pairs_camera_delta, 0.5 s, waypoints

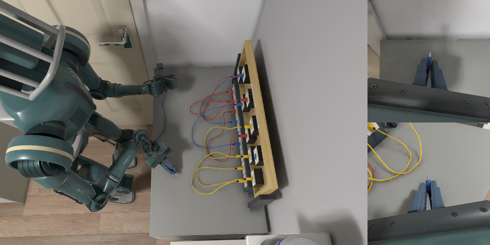R -54 211 1154, 61 73 31, -67 68 -30, 11. L -63 -235 1355, 30 -39 87, 94 25 -21, 11. Base. Camera 1173, -3 -43 -90

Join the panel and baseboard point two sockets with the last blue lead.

R: position x=+47 y=-50 z=-52 rotation rx=-0.3 ry=-4.3 rz=-9.8 grip=-10 | L: position x=+35 y=+82 z=-80 rotation rx=-6.6 ry=+12.9 rz=+13.6 grip=-11 | base forward=+0 left=+0 turn_left=+0.0
